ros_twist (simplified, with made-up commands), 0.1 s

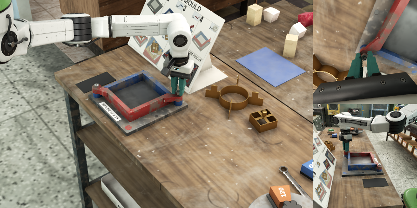R 901 -58 75, 0 0 -100, -56 83 0, 16. Base. Camera 30 -1167 1164, 44 63 -63, 81 -58 -1

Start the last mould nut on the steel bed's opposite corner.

twist: {linear: {x: 0.000, y: 0.000, z: 0.000}, angular: {x: 0.00, y: 0.00, z: -1.99}}
gripper: {position: 0.000}
cmd_vel: {linear: {x: 0.000, y: 0.000}, angular: {z: 0.00}}
